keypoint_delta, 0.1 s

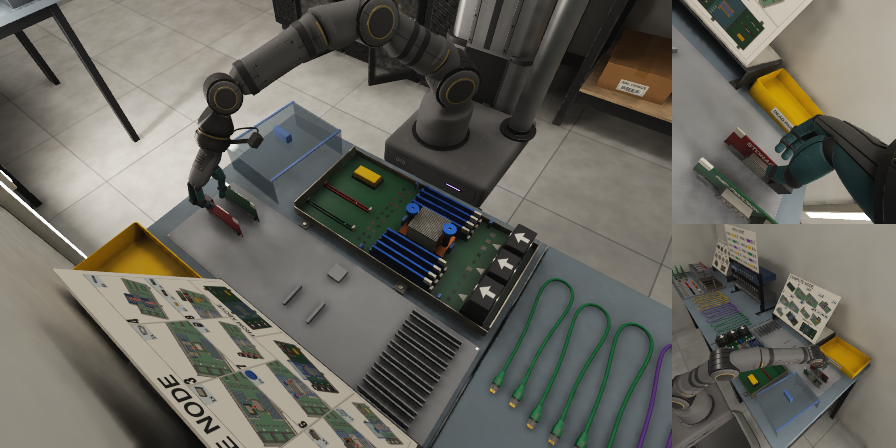R -283 606 503, 1 100 0, -64 0 -77, 19, tips 13 23 105, 18 55 105, 3 55 105. Base. Camera 684, -4 81 58, 100 5 0

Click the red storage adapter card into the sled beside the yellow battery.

R499512500495501497501500504t500500500i500499500m500500500 B500500500
